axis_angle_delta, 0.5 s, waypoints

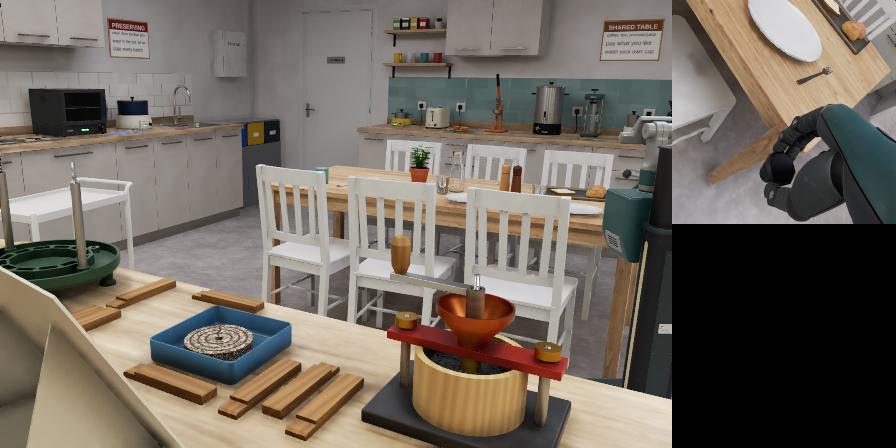R 426 -166 846, -1 0 -100, 100 -7 -1, 30, tips 15 25 124, 24 70 125, 6 70 125, -10 43 56, -22 41 51. Base. Camera -1865 1095 1357, 97 -3 -24, -2 -100 1

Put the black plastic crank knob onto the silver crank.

position: 0.0 0.0 12.9; gripper: 1.5; thumb: 0.2 2.4 -0.8; index: -0.2 -1.3 -0.3; middle: 0.0 -1.1 -0.4; ring: 0.0 -0.1 0.0; little: 0.1 0.0 0.1
